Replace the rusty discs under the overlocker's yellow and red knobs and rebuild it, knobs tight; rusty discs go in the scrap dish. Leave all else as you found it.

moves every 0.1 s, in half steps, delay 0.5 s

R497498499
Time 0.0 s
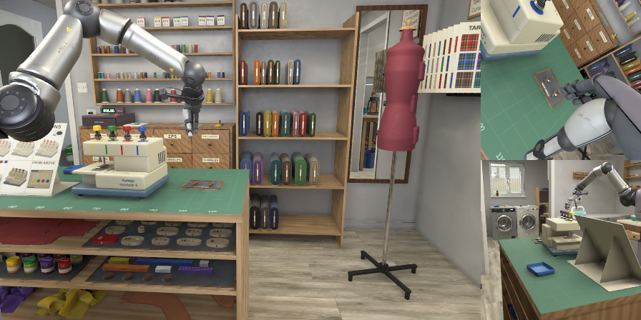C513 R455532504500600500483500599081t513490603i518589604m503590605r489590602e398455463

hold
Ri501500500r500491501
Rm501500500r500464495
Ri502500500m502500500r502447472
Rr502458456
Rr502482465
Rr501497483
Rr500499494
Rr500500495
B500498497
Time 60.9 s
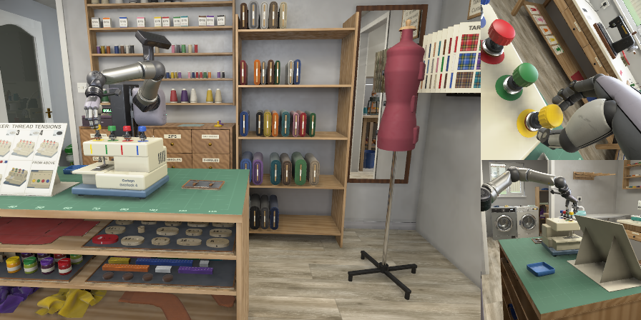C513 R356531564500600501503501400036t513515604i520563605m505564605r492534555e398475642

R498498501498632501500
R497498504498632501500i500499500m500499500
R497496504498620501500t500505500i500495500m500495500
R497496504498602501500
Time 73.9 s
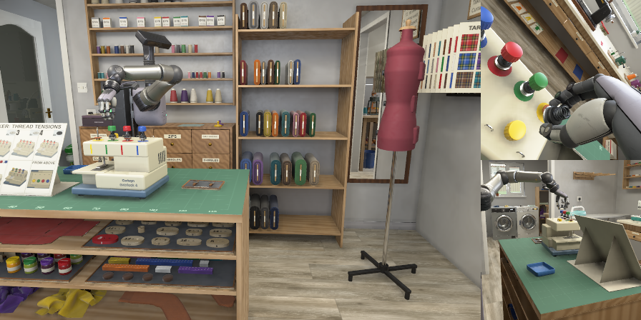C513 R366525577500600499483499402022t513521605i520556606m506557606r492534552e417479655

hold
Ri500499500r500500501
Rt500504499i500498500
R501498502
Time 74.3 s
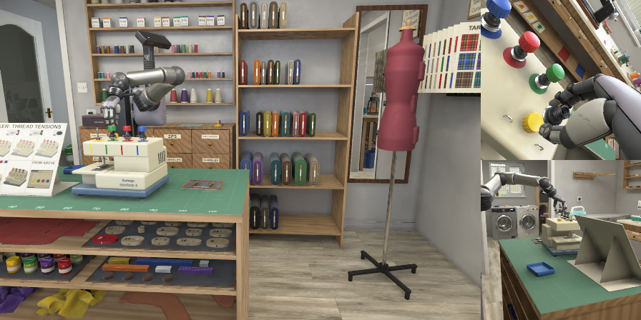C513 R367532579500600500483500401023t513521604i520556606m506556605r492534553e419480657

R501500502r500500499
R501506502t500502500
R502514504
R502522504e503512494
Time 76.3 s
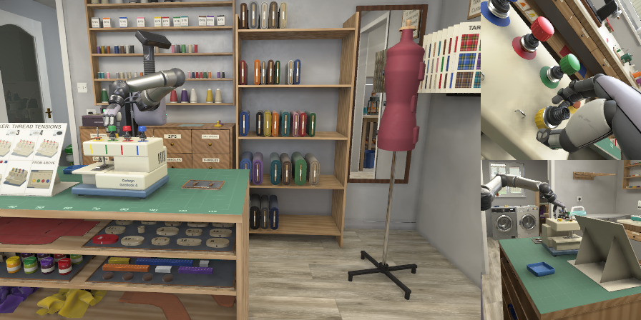C513 R367539579500600500483500402037t513514604i520564605m506564605r492534554e419482655

hold
R501486502
R499472503
R501450502
R498434501
R494428492e490486498
R486436482e482490487
R473456465e469496467
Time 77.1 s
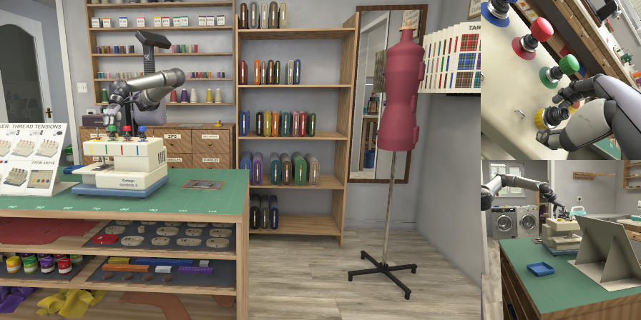C513 R367538579500600500483500401038t512514605i520564605m506564605r492534555e419482656

R462474448e456500451
R454492438
R454504438500500500500
R466524452
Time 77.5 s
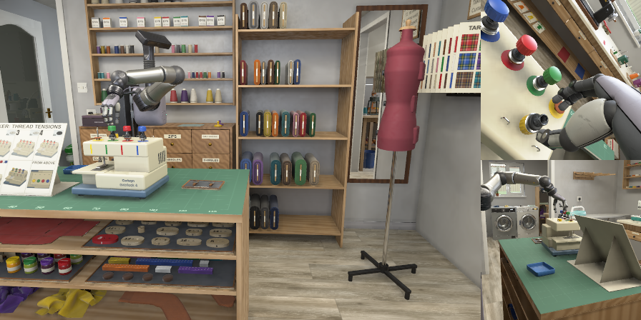C513 R367528578500600500483500401038t512514605i520564605m506564605r492534555e419479657

R477540469
R488556486
R495564496e496522484
R500564500
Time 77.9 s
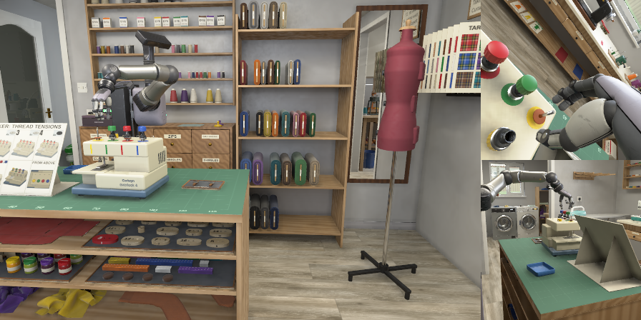C513 R361524569500600500483500402038t512514605i520564605m506564605r492534555e412479650

R499558503
R501544502
R499528503
R499514503
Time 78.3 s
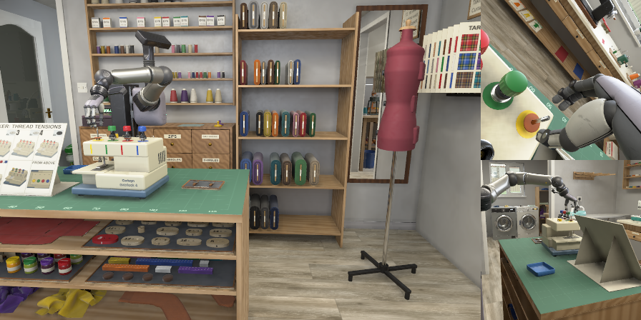C513 R357531564500600500483500401038t512514605i520564605m506564605r492534555e406481644

hold
hold
Rt500505500i500495500m500496500
R502498504t500506500
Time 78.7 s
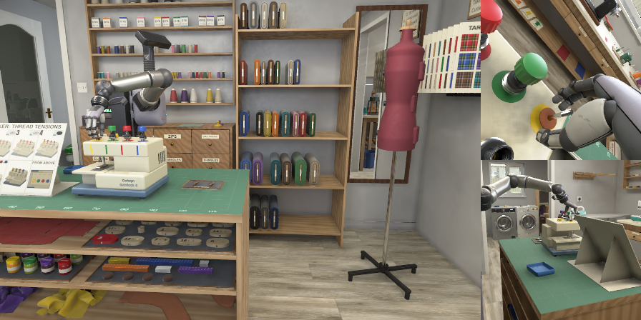C513 R357541564500600500483500401038t512514605i520564605m506564605r492534555e407484642

Rt500506500i500494500m500495500
Rt500505500i500496500m500495500
R501498502t500505499m500498500r500500499
Rt500502500m500498500r500499500
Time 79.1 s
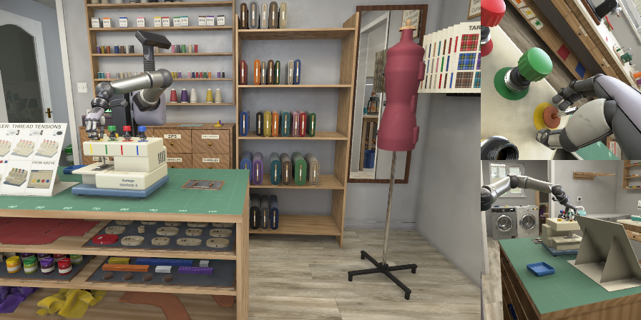C513 R356542564500600500483500401037t512514605i520564605m506564605r492534555e406484642

Rt500504499i500497499
Rr500500498
Rt500505499m500498500
R501496502i499498500m500498499r500500498
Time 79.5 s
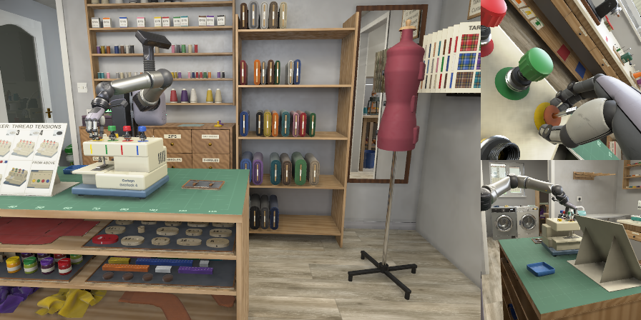C513 R357542564500600500483500402024t513521605i520558606m506558605r492534555e406484642

R501492502r500501498
R501486502
R501482502t501504499
R499480503t501503499m500499500
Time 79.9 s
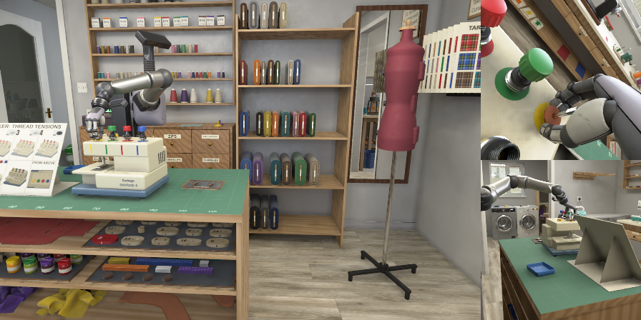C513 R357542564500600500483500401023t512522605i520556605m506557605r492533554e406484642

R499482503
R499486503
R501492502t500505499
hold
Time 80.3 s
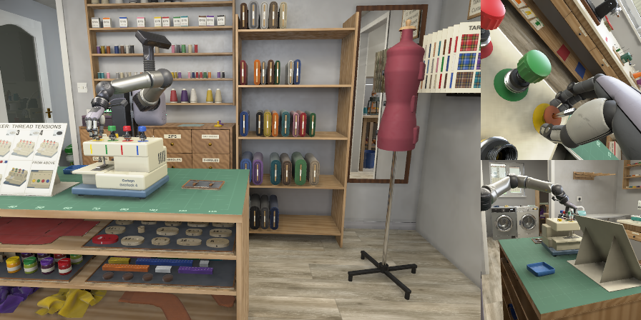C513 R357541564500600500483500401022t512522605i520556605m506557605r491535552e407484642

hold
R501492502m499498499
R501484502r500500499
R499470503
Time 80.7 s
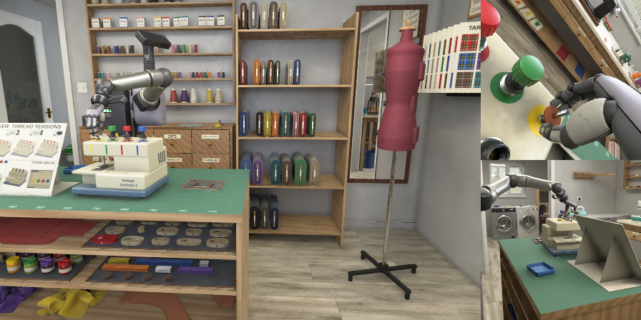C513 R357538564500600500483500401023t513521604i520556605m506557605r491535552e406483643

R499460503
R499452503
R501448502e499496503
R505448504
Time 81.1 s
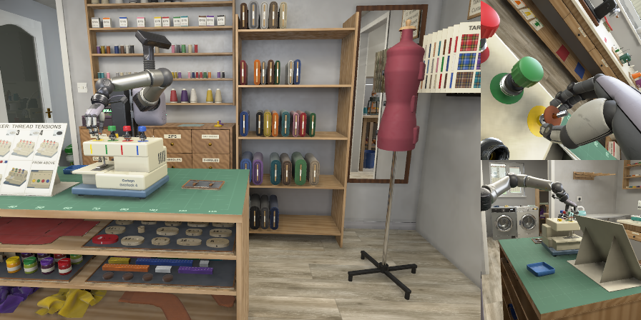C513 R357538564500600500483500401022t513522604i520556605m505557605r491535552e406483643

R508448511500504500500
R523454540500516500500
R529462573500528500500
R497476603500538500500e564506557
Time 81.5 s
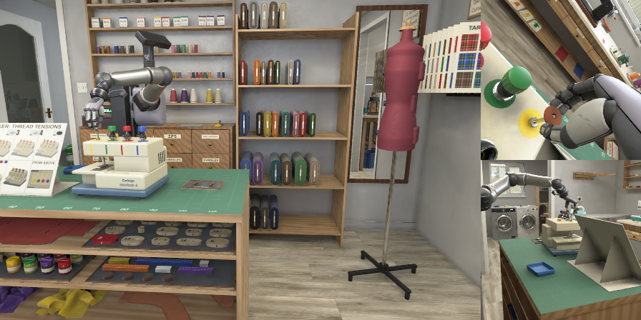C513 R357532564500600500483500401022t513522604i520556605m505557605r491535551e406481643

R453488622500544500500e545506544
R412496629500546500500e525504527
R393500632502546499500e512500514
R389502634502546499500e502498504
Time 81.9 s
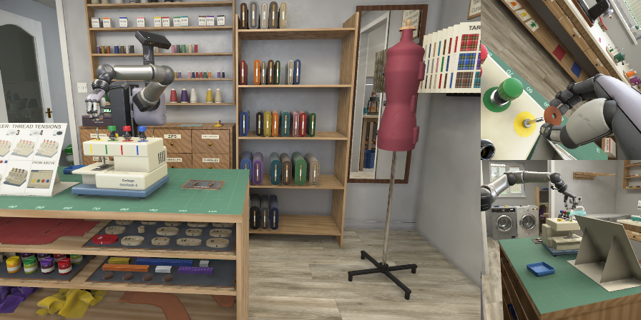C513 R359524567500600500478500402022t513522604i520556605m505557605r491535551e408480646

R393508632503546501500e494498492
R394522625501548502500e485502481
R395540615501548502500e474504468
R399562605501548502500e464508458
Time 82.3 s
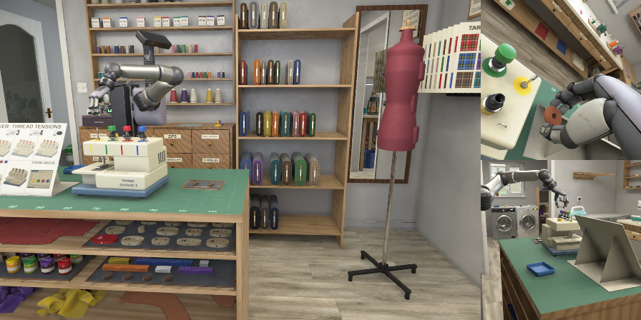C513 R351521586500600499455499411022t513522604i520556605m505557605r491535551e417480654

R400582595502548499500t499504499i500497499m501499500e453510445
R405600586502546499500e440516437
R407614578503546501500
R409622572501546502500
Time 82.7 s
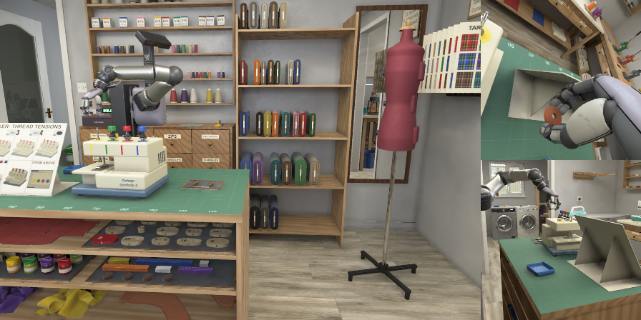C513 R334523608500600499433500426022t513522604i520556605m505557605r491535551e417480654

R411624571501546502500
R414626569500546500500
R421620564501542502500
R443602546501530502500t502504500i500498500
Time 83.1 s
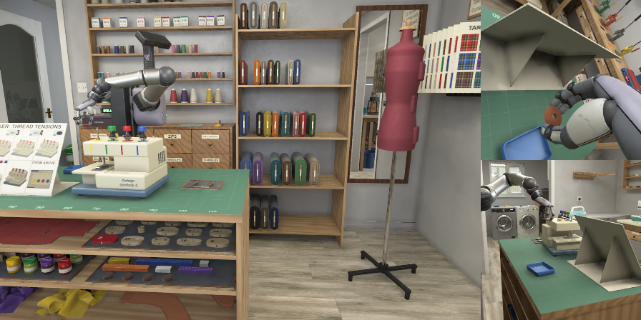C513 R317538623501600499415500447022t511522604i520556605m506557605r491535551e409481646

R469578527501518502500
R490546512
hold
R501504502498500501500t500503499i499498499r500500501
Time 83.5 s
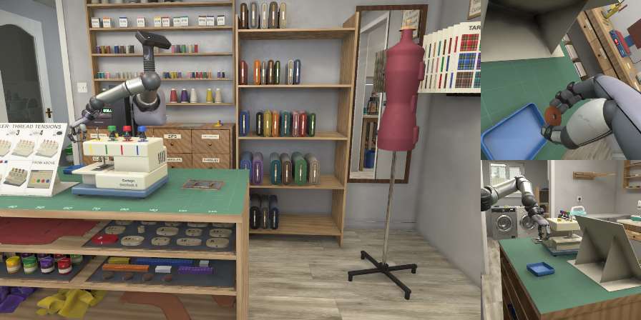C513 R302559634501600500404501471022t511522604i520556605m506557605r491535551e394487634

Ri499499500
Rt500502500m500499500
Rt501502500r500500501
R499508503t501503499i500498499
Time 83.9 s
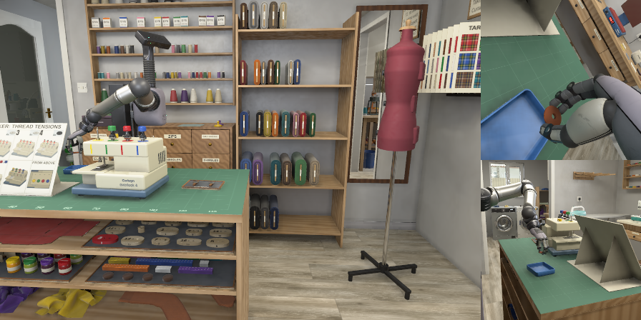C513 R296571639500600501402500482022t512522605i520556606m506557605r491535551e383494628

R494524505t501503499
R490544507
R489562508t500503500
R492570506t500504500m499498499
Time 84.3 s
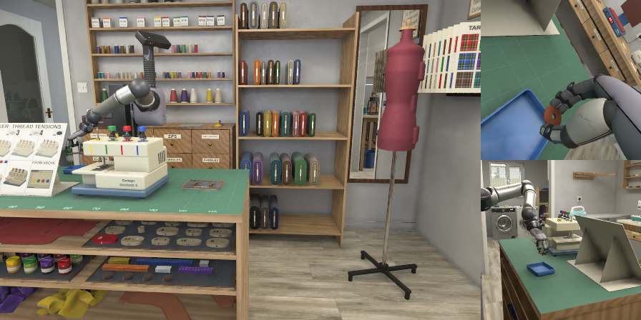C513 R296572639500600500402500482023t512521605i520557606m506557605r491535552e383495628

R496566505t500505499r500500499
R500554504i500498500m500498499
R501536502t500503499
R502520504t500501500i500499500m500499500
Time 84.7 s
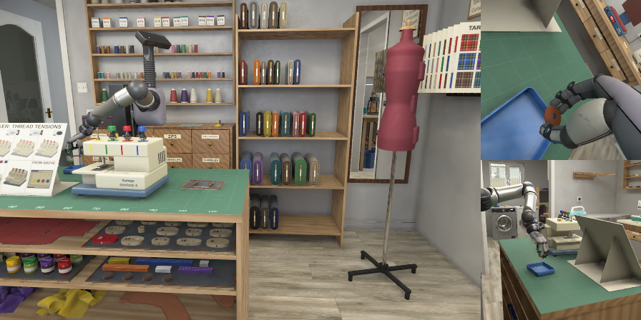C513 R295576640500600500402500481023t513521604i520556605m506557605r491535552e380497627

Rt500500501i500500499m499500500r500500501
R501502502t500499500i500502500m500501500
Rt500498500i500503500m500503500
Rt500496500i500504500m500504500
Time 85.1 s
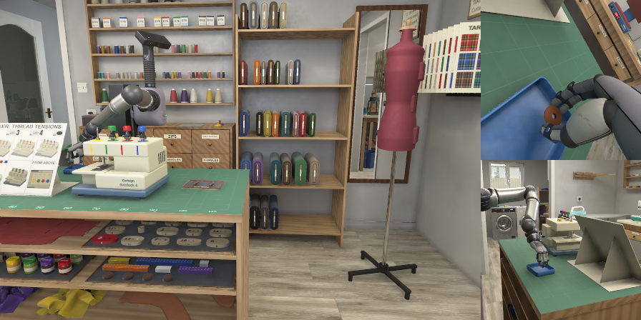C513 R294587640500600500402500481022t512522604i520557605m505557605r491535552e375503625

Rt500493500i500506500m500506500r500500501
Rr500499502
hold
Rr500500502
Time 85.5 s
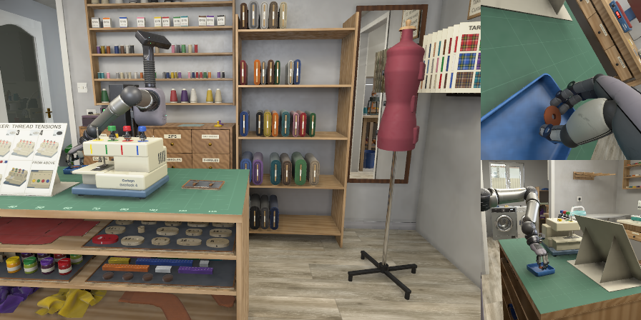C513 R294589640500600500402500481025t512520605i520558605m505558605r491535552e374504625

Rt501500500r500500501
Rr500500501
hold
hold
